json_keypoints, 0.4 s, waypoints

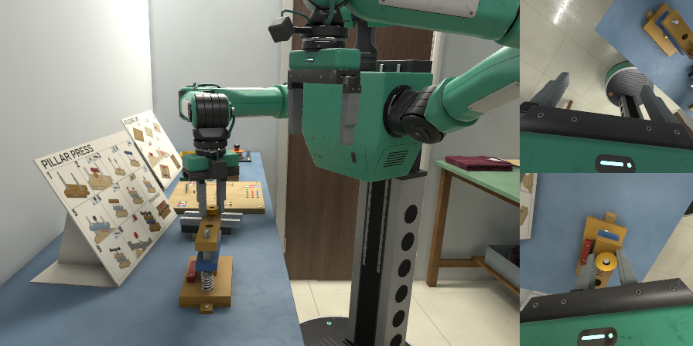R 595 106 149, -1 -1 -100, -100 4 1, 30. L 538 375 348, 0 0 -100, 0 -100 0, 110. Base. Camera 941 837 431, -52 -82 -24, -84 54 2
{"right": {"points": [595.8, 106.4, 269.1, 619.6, 104.7, 148.8, 569.5, 106.8, 149.4]}, "left": {"points": [538.5, 375.4, 468.0, 538.4, 310.1, 348.1, 538.3, 440.1, 347.8]}, "base": [0.0, 0.0, 0.000]}

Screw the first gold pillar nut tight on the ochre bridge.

{"right": {"points": [596.2, 107.0, 269.1, 627.4, 104.9, 148.8, 562.3, 107.6, 149.5]}, "left": {"points": [538.8, 375.3, 467.9, 538.6, 310.2, 347.9, 538.6, 440.2, 347.8]}, "base": [0.0, -0.1, 0.000]}
